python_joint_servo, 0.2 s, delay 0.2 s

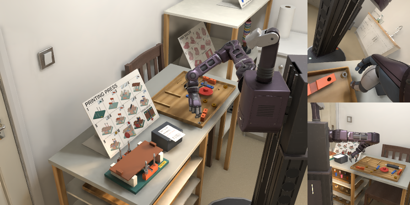R joints 61 90 -90 116 119 -59 -94, 279 -294 74, 1 1 -100, -20 98 1, 29, tips 13 18 104, 20 61 105, 5 60 105, -8 34 55, -18 33 50. Torso joints 635. Base. Camera 435 1246 1153, 4 -83 -55, -100 -5 0
arm.servo_j([1.059, 1.577, -1.567, 2.019, 2.075, -1.035, -1.646])
arm.gripper.move(0.029)
arm.move_thumb(0.013, 0.018, 0.104)
arm.move_index(0.020, 0.061, 0.105)
arm.move_middle(0.005, 0.060, 0.105)
arm.move_ring(-0.008, 0.034, 0.055)
arm.move_little(-0.018, 0.033, 0.050)
torso.move(0.635)
base.move(0.000, 0.000, 0.000)

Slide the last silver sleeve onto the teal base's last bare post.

arm.servo_j([1.017, 1.578, -1.596, 1.947, 2.090, -1.052, -1.793])
arm.move_thumb(0.013, 0.019, 0.104)
